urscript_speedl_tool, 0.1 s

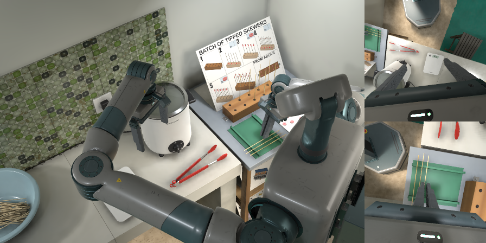R 240 1473 1255, -21 97 -12, -55 -1 84, 7. L -182 1107 971, 0 100 0, -53 0 -85, 128. Base. Camera 1518, -6 74 68, 100 8 0

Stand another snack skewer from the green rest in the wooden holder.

speedl(in_tool([0.000, 0.000, 0.000, 0.00, 0.00, 0.00]), a=5) # right
rq_move(238) # right
speedl(in_tool([0.000, 0.000, 0.000, 0.00, 0.00, 0.00]), a=5) # left
rq_move(0) # left
set_base([0.000, 0.000, 0.00])
